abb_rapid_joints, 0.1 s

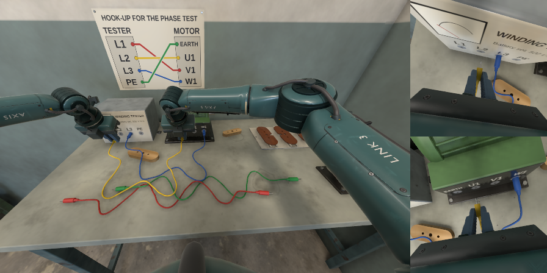R joints 103 0 -103 69 -97 73 -108, 581 57 64, 43 0 -90, -1 -100 0, 11. L joints 114 54 -118 91 -91 61 -144, 583 327 65, 42 -1 -91, -1 -100 0, 11. Torso joints 247. Base. Head -4 35. Camera 117 -6 391, 81 -6 -58, -7 -100 0
T_ROB_R: MoveAbsJ [102.6,-0.3,-103.4,68.5,-97.4,73.2,-107.9], vmax, fine, tool0;
T_ROB_R: g_MoveTo 11.5;
T_ROB_L: MoveAbsJ [114.1,54.2,-118.4,90.7,-90.5,60.7,-143.9], vmax, fine, tool0;
T_ROB_L: g_MoveTo 11.2;
Set_torso [247.0];
Set_base [0.0,0.0,0.0];
Set_head [-4.0,35.5];

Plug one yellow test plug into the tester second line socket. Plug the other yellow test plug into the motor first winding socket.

T_ROB_R: MoveAbsJ [102.1,-0.4,-103.5,67.0,-97.4,72.8,-109.1], vmax, fine, tool0;
T_ROB_R: g_MoveTo 0.0;
T_ROB_L: MoveAbsJ [113.1,53.3,-118.2,88.8,-90.1,60.2,-144.9], vmax, fine, tool0;
T_ROB_L: g_MoveTo 0.0;
